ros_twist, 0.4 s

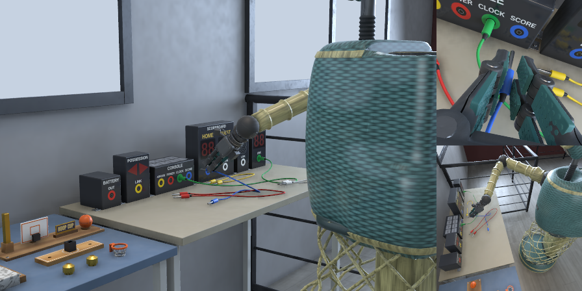R 806 -89 105, 71 18 -69, 24 -97 -1, 13. Base. Camera -850 1317 515, 74 -65 -15, -66 -75 0

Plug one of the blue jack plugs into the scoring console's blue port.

twist: {linear: {x: 0.056, y: 0.005, z: -0.049}, angular: {x: 0.00, y: 0.00, z: -0.10}}
gripper: {position: 0.000}
cmd_vel: {linear: {x: 0.000, y: 0.000}, angular: {z: 0.000}}
